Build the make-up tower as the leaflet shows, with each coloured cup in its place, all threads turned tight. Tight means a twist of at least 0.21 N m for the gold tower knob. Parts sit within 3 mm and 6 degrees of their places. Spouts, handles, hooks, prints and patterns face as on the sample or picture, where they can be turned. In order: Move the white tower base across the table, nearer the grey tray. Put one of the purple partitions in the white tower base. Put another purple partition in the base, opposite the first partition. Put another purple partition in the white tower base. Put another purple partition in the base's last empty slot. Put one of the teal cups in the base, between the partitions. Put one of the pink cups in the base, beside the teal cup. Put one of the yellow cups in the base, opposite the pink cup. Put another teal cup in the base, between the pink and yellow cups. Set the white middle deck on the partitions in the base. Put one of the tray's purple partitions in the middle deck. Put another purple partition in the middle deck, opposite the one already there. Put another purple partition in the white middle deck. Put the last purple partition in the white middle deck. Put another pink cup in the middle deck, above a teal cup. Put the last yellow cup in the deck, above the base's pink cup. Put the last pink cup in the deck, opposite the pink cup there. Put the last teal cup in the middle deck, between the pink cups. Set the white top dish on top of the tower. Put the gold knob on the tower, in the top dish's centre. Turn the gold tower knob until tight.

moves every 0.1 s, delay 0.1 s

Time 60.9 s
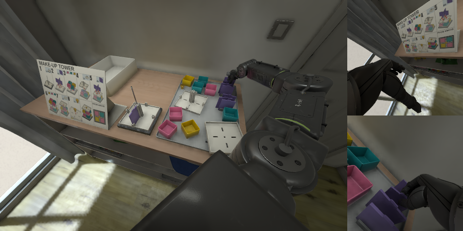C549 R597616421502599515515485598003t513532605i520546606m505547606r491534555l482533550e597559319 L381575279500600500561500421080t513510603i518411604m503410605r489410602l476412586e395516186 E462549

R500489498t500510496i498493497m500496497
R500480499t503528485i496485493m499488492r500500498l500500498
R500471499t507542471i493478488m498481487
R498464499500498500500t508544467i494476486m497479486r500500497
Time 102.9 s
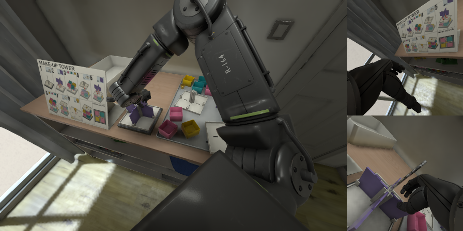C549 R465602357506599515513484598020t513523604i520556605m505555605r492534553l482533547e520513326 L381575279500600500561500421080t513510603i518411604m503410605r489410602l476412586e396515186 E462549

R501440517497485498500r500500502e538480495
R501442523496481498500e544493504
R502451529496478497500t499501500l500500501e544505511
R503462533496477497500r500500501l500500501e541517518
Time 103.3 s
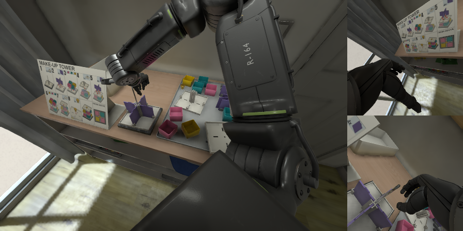C549 R465583362506599512496488599021t513522605i520556605m505555605r492534555l482533548e533509326 L381575279500600500561500421080t513510603i518411604m503410605r489410602l476412586e396516186 E462549

R505473537497476496500l500500501e536526521
R507481540498476496500l500500501e532533523
R510489543499476496500l500500501e529537522
R513495545499476496500e524538520
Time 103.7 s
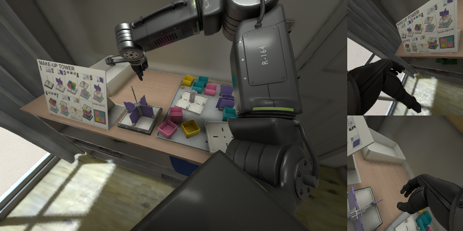C549 R466574374507599510470493595020t512523605i520556605m505555605r492534556l482533549e544518332 L381575279500600500561500421080t513510603i518411604m503410605r489410602l476412586e395515186 E462549

R517503548499477496500e520535516
R521509550500477496500
R526516552501477496500l501500501
R531521553502477496500
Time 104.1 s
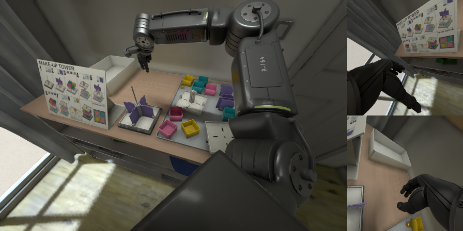C549 R471575389509599510446496584020t512523605i520556605m505555605r492534556l482533549e551529337 L381575279500600500561500421080t513510603i518411604m503410605r489410602l476412586e395515186 E462549

R537526551503479496500
R541530549504481497500
R545533544504483497500e515527505
R548535540504485497500e514526504
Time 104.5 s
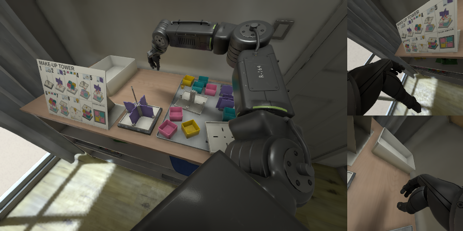C549 R482584406510598515428497569020t512523605i520556605m505555605r492534556l482533550e556538339 L381575279500600500561500421080t513510603i518411604m503410605r489410602l476412586e395515186 E462549

R551535535504487497500e515525502
R553536530505488497500
R555536526505489497500
R557536522505489496500
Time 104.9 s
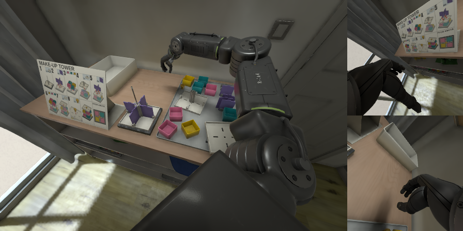C549 R498596418511597520418497558020t512523605i520556605m505555605r492534556l482533550e562547340 L381575279500600500561500421080t513510603i518411604m503410605r489410602l476412586e395515186 E462549

R560537517504490496500
R561536513504490496500
R560534508504490496500
R557530505504490495500
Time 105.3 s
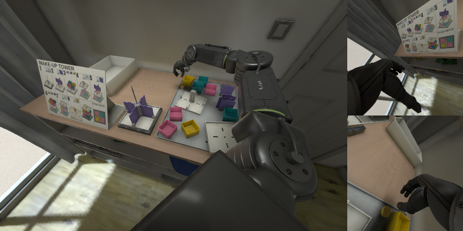C549 R517608424512596526412498548020t512523605i520556605m505555605r492534556l482533550e568555338 L381575279500600500561500421080t513510603i518411604m503410605r489410602l476412586e395515186 E462549

R550524502504490496500
R541519500503491496500
R531513499502493498500
R522508499501495498500
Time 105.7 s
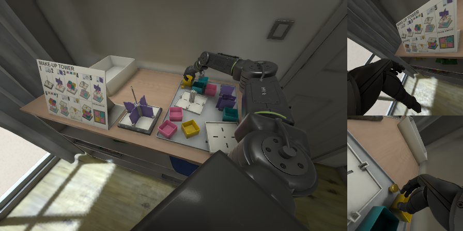C549 R533616425513594531408500538020t512523605i520556605m505555605r492534556l482533550e573560336 L381575279500600500561500421080t513510603i518411604m503410605r489410602l476412586e395515186 E462549

R513504499501497499500
hold
hold
hold
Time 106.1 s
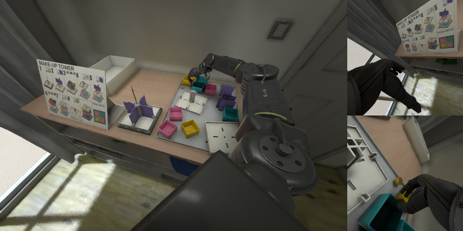C549 R537618425513594532406501535020t512523605i520556605m505555605r492534556l482533550e574561336 L381575279500600500561500421080t513510603i518411604m503410605r489410602l476412586e395515186 E462549

hold
hold
hold
R499499498
R499499497
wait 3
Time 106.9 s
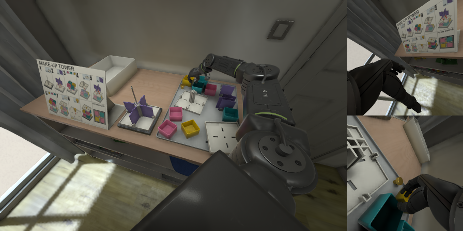C549 R537618425513594532406501535020t512523605i520556605m505555605r492534556l482533550e574561335 L381575279500600500561500421080t513510603i518411604m503410605r489410602l476412586e395515186 E462549

R500498499
hold
R500501499
R500506499
R500512499e494502503
R500516499
R501516499
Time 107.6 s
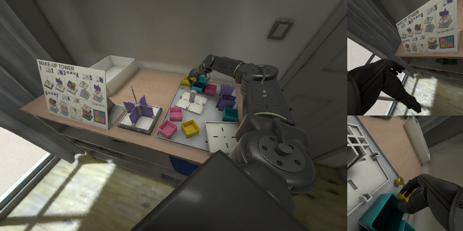C549 R537620425513594532406501535020t512523605i520556605m505555605r492534556l482533550e573561336 L381575279500600500561500421080t513510603i518411604m503410605r489410602l476412586e395515186 E462549

R501515499499500500500
R501511499
hold
R500502498
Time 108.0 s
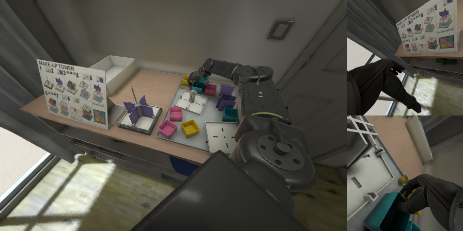C549 R538625425513594531406501535020t512523605i520556605m505555605r492534556l482533550e571563337 L381575279500600500561500421080t513510603i518411604m503410605r489410602l476412586e395515186 E462549

hold
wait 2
R500500499t500503500i500497500m500498500
Rt500505500i500495500m500495500
R499500499t500505500i500495500
